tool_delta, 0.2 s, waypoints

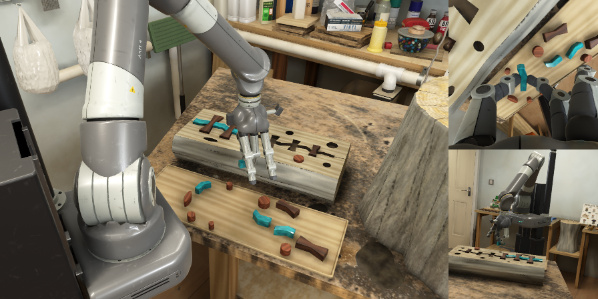R 72 638 882, 2 100 -6, 30 -6 -95, 9, tips 0 -16 176, 30 110 169, 0 16 177, -30 111 168. Base. Camera 794, 0 57 82, 100 0 0

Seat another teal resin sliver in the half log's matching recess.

R537501496500502464491t500508496i500499501m500487494r500494504 B500500500
